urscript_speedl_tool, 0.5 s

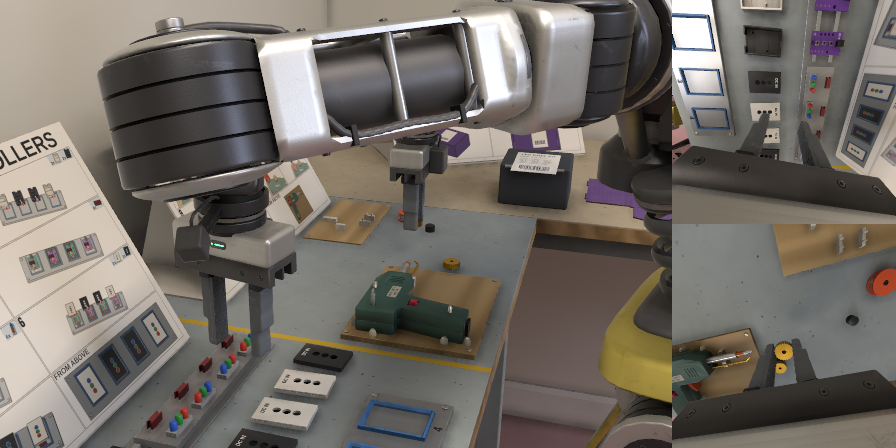R 113 431 1135, 0 100 0, 33 0 95, 23. L -98 394 711, 0 100 0, -87 0 50, 41. Base. Camera 495, 0 36 93, 100 1 0

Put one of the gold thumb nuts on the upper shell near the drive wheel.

speedl(in_tool([0.008, -0.238, -0.039, -0.01, 0.00, -0.63]), a=5) # right
rq_move(225) # right
speedl(in_tool([0.000, 0.000, 0.000, 0.00, 0.00, 0.00]), a=5) # left
rq_move(160) # left
set_base([0.000, 0.000, 0.000])
